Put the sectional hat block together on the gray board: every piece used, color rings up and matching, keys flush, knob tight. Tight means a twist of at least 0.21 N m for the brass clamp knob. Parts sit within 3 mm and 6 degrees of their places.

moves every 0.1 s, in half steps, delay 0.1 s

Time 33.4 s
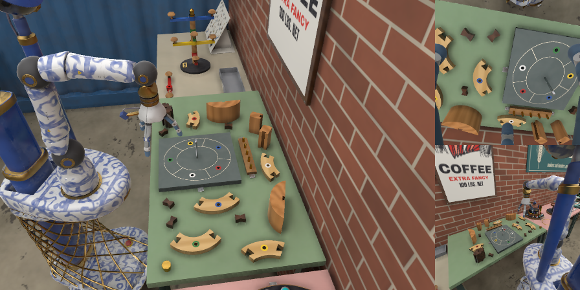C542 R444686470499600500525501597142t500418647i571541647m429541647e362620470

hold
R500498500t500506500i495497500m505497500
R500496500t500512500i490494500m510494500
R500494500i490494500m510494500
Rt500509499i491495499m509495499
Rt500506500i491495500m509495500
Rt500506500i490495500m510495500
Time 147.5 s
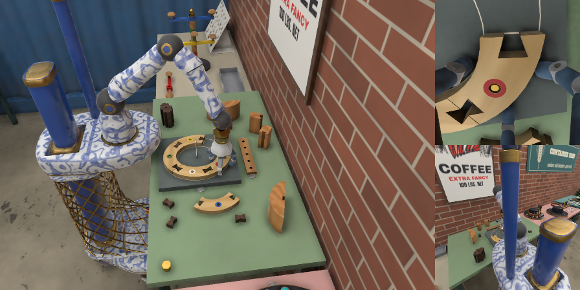C542 R500755503498600501579502438082t500446647i540524647m460523646e456630530

Rt500504500m498501500
Rt500505500
hold
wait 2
R500488500
R500476500
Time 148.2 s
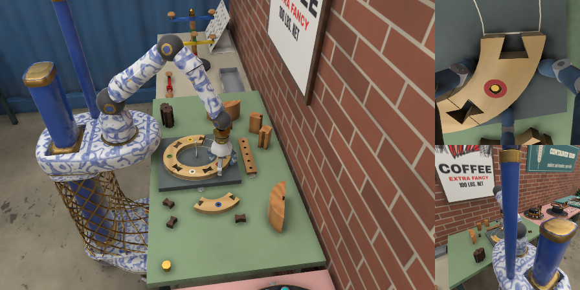C542 R500755503498600501579502438081t500451647i541524647m459524646e456630531

R498468499
R498464499
R498454499500490500500
R494448495500480500500t500503500i498498500m502498500
R475460477500472500500t500508500i493496500m507495500
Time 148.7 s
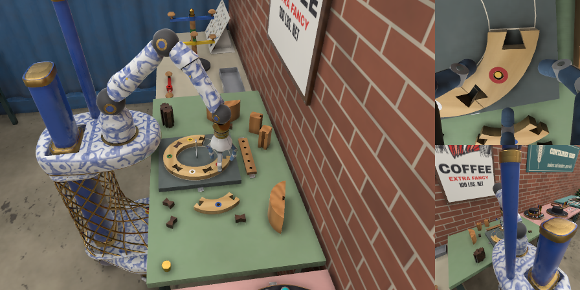C542 R500746502498600501580502440080t500452647i542524647m459524646e451625531

R453478457500466500500t500512500i490494500m510494500
R435494443500462500500t500512500i490494500m510494500
R426502436500462500500t500513500i489494500m510494500
R424506431500462500500t500513500i489494500m510494500
R424508431499462502500t500502500i498499500m502499500
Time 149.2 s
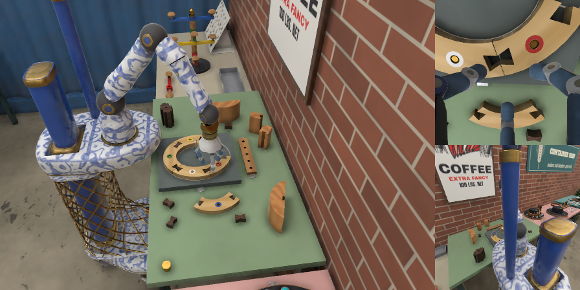C542 R485741489499600501596501471050t500468647i529517647m471517646e441616519

R423508433499462502500t500506498i492496498m508496498
R423508433500462500500t500503500i498499500m502499500
R423508433500462500500t500504500i496498500m504498500
R424508431500462500500t500499500i500499500m500500501
R425508434499462502500t500507497i490494496m509494496
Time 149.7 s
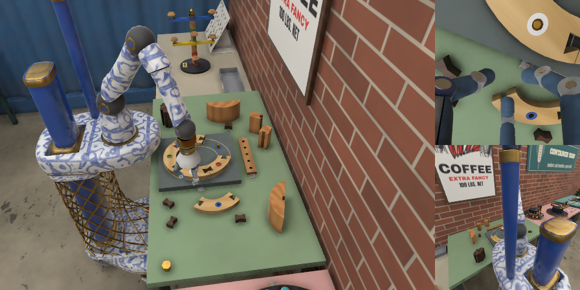C542 R464743471499600501600501506036t500475647i523513646m477513646e433614505

R426510436499462502500t500501500i499499500m501499500
R437520447500464500500t500504499i495498498m505497498
R456532459500468500500t500508497i491495496m509495496
R476536478500474500500t500498501i503502502m498501502
R490532490498482499500
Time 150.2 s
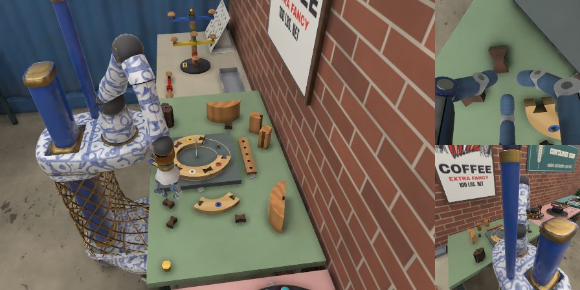C542 R449748458499600501594500535024t500480645i517510644m483510644e428615493

R497520497
Ri503502501
hold
hold
R500514500
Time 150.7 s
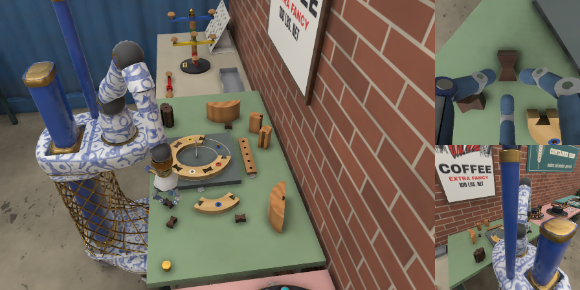C542 R448753457500600501590500543033t500476647i521512647m479512647e428618489

R502530501
R502534501
R499528502
R499516502
hold
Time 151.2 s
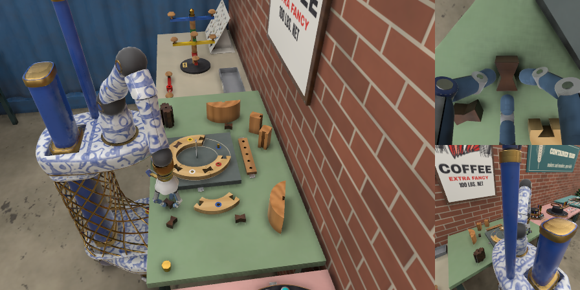C542 R448760457500600501590500543033t500476647i521512647m479512647e431622485

R500500500
Rt500503500i498498500m503498500
Rt500505500i496497500m505497500
Rt500505500
Rt500505500i496498500m505497500
Rt500505500i495498500m505497500
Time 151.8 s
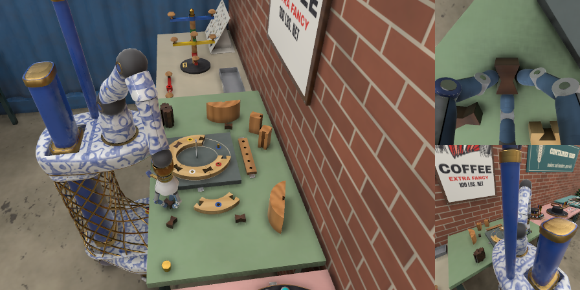C542 R448760457500600501591500543024t500480647i518510647m483509647e431622485

Rt500505500i495498500m505497500
Rt500505500i495497500m506497499
Rt500503499i496497498m505497498
Rt500510494i487492492m514492491
Rt500517490i479487485m522487484
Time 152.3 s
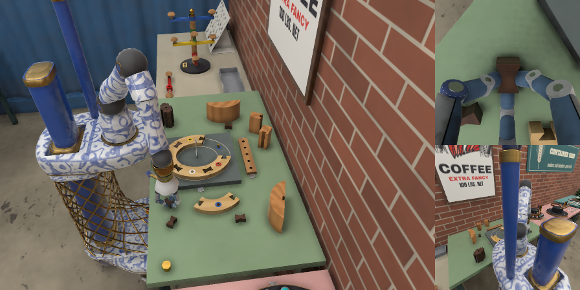C542 R448760457500600501591500543016t500484647i515509647m487507648e431622485

Rt500519489i476486484m524486483
R500492500m523487484
R500484500i477487485
R500466500499502502500
R501450506499504502500
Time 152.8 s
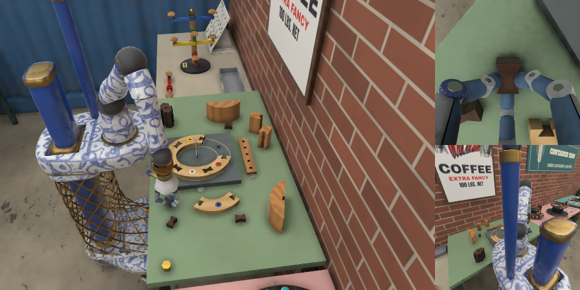C542 R448756457500600500591500542013t500485646i513508646m488506646e430620488

R505448532500506500500
R508454560502508501500e489464565
R512462581502508501500e491468572
R514468591500510500500e488470572
R513472595500510500500
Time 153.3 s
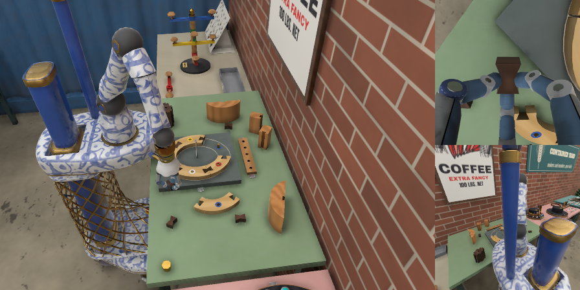C542 R450745473499600500594500535013t500485646i513508646m488506646e426610505

R513474595502508501500
R515476594502508501500
R512480587502508501500
R507504565503508500500
R504528537501508498500
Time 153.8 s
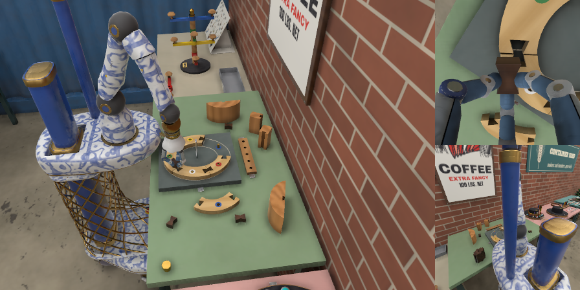C542 R453740496499600500596501528013t500485646i513508646m488506646e422606518

R503536512
R502528504
R500516500
Ri478486485m522488485
R500500500500502500500
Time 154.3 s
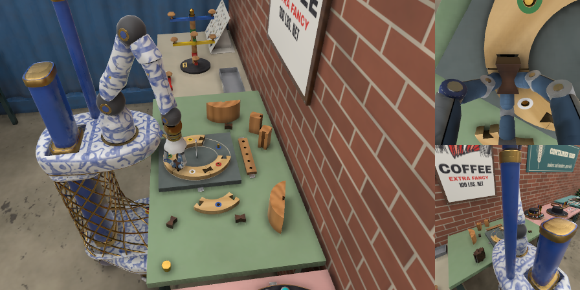C542 R453746498499600500597501526013t500485646i513508646m488506646e428609517

hold
hold
hold
R497500500493500492500
R499502502490500490500
hold
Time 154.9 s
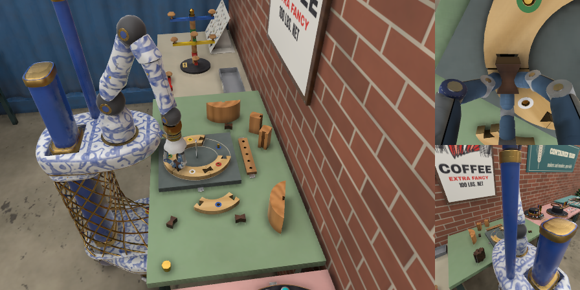C542 R453746498501600498597499525013t500485646i514508646m488506646e427608517

R503500500497500497500
hold
hold
hold
R500496500
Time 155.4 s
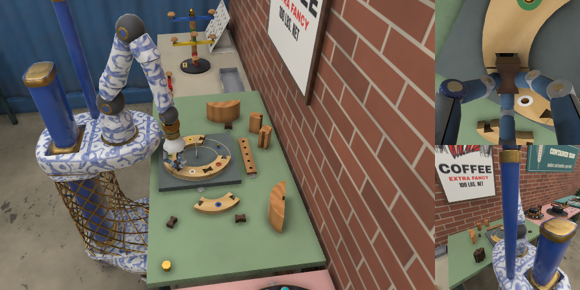C542 R454747498505600495597497525013t500485646i514508646m488506646e427608518

R500492500
hold
R500498500
hold
hold
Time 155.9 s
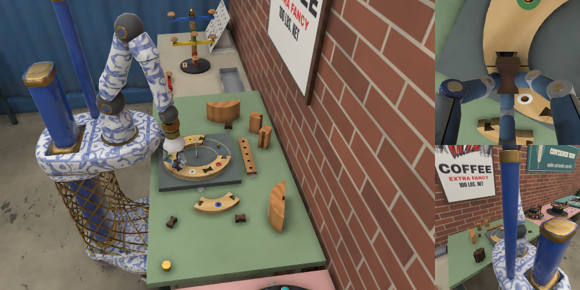C542 R454746498505600495597497525013t500485646i514508646m488506646e426607519

R501502498508498506500
R505506494519498518500
R508508491527500524500
R505508494519500518500
R501508498
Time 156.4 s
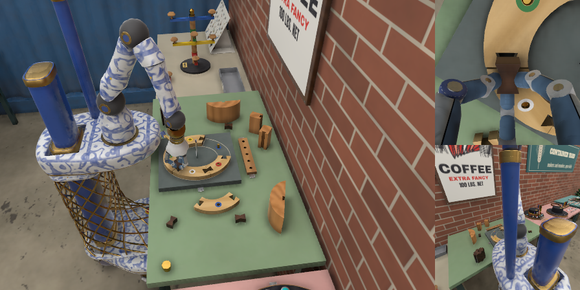C542 R454747497492599508597505526013t500485646i514508646m488506646e430610514

R499508502502498501500
R500508500
hold
hold
R497500500500502500500
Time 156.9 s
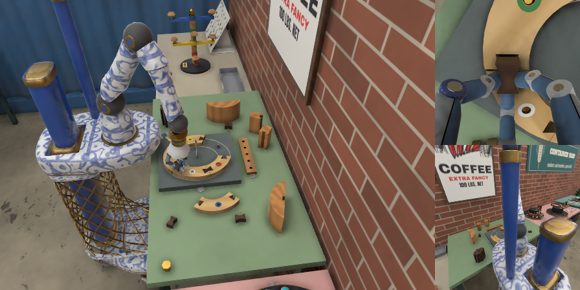C542 R454749497491599510596507527013t500485646i514508646m488506646e433612512

R496500499i478485484
R497500500500502500500
hold
R499500502495500496500
R496502502491500492500
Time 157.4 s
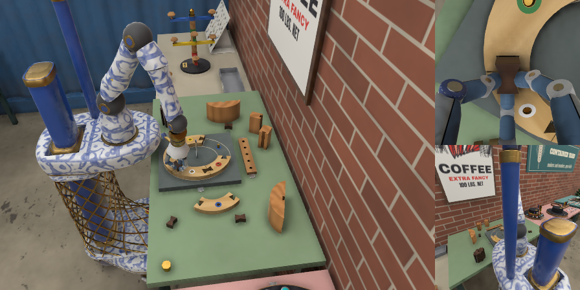C542 R454749497492599509597506525013t500485646i514508646m488507646e433612512

R495502503489500488500
R496504505489500488500
R497504503492500491500
R500500500502500501500m521487486
hold
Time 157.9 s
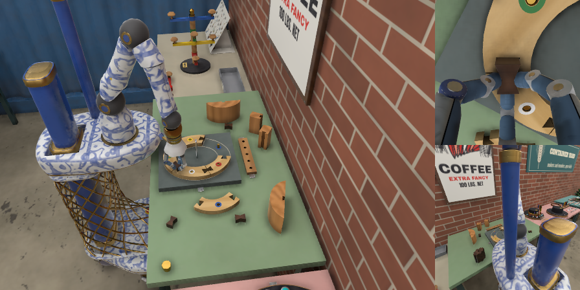C542 R453749498499600502597500525013t500485646i514508646m488507646e430610514

hold
hold
hold
hold
Rt500516491i481488487m518489488
R501500498502500501500t500507497i491494496m508495496
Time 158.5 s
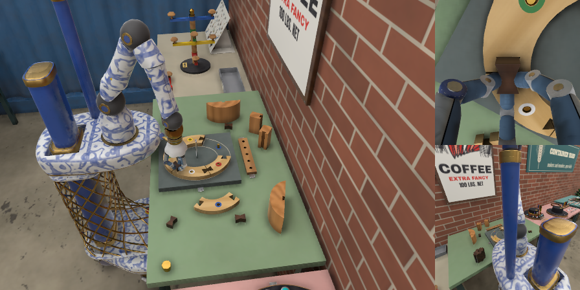C542 R453749498497600503597502525013t500485646i514508646m488506646e431611513

Rt500499500i501500500m499500500
Rt500499500m499501500
R500500500t500499500i501501500m498501500
Rt500498500i501501500m498501500
Rt500497500i502501500m497501500
Rt500497499i502501499
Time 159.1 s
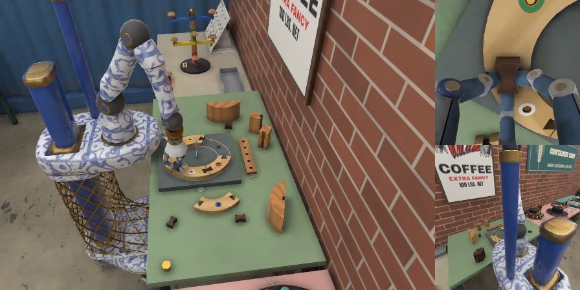C542 R453749498497600504597502525019t500482646i516509647m486508646e431611513

Rt500499500m498501500
Rt500499500i501501500m498502500
hold
R500488500
R500474500
R500472500
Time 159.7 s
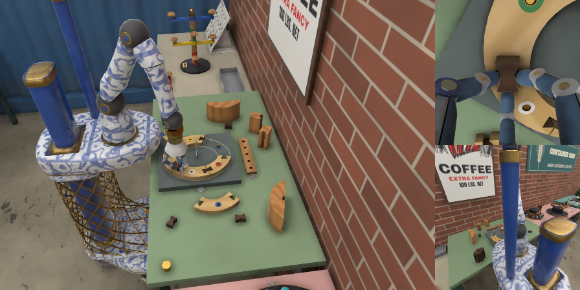C542 R453747498497600504597502525025t500480646i518510646m482510646e429609515

R500480500
R494490508496500499500
R487496516493498497500
R487500516
R495500506498500499500
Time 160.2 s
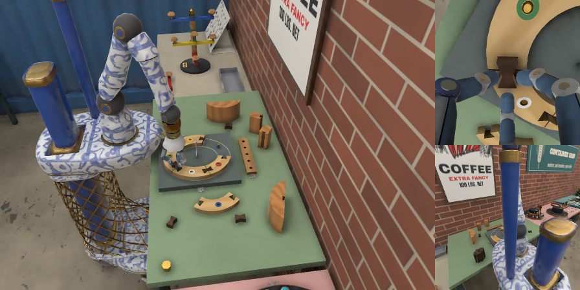C542 R452744500498600501597501526025t500480646i518510646m482510646e425607518

hold
Rt500501500i499499500m501499500
Rt500504500i496498500m504498500
hold
Rt500504500i496498500m504498500
Rt500504500i496498500m504498500
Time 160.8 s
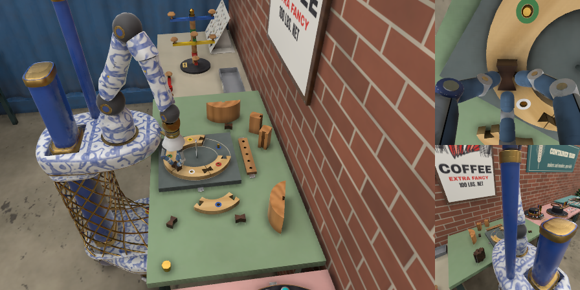C542 R452744500499600501597501526018t500483646i515509646m485508647e424607518

Rt500504500i496498500m504498500
Rt500504500i496498500m504498500
Rt500504500i496497500m504497500
Rt500504500i496497500m504497500
Rt500504500i496497500m505497500
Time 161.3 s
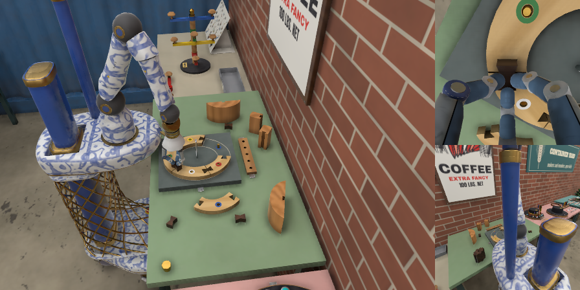C542 R452744500499600501597501526008t500488646i510506647m490506647e424607518

Rt500504500i495497500m505497500
Rt500504500i495498500m504498500
Rt500502500i498499499m502499499
R500506500t500505498i494497496m507496496
R500514500i494496496m508496496
